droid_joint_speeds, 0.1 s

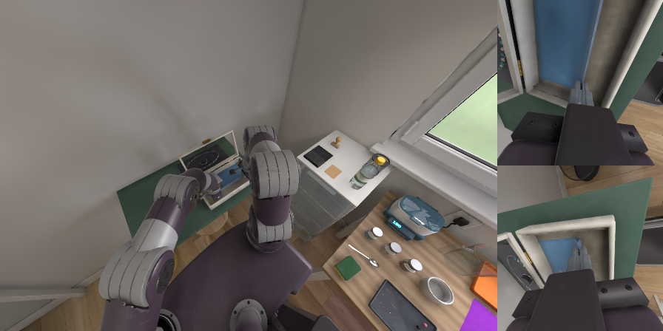R joints 35 17 81 61 56 10 5, 394 -384 38, 29 -2 -96, -95 8 -29, 2. L joints -52 60 21 70 -36 22 -11, 413 -181 38, 29 -2 -96, -95 9 -29, 2. Torso joints 777. Base. Camera -4 -53 843, 43 -40 -81, -68 -74 0

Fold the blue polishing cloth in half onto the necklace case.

[0.05, -0.06, 0.34, -0.25, 0.12, 0.00, -0.17, 0.97, -0.07, -0.02, 0.16, -0.02, -0.21, -0.07, 0.29, 0.97, 0.000, 0.000, 0.000, 0.00]
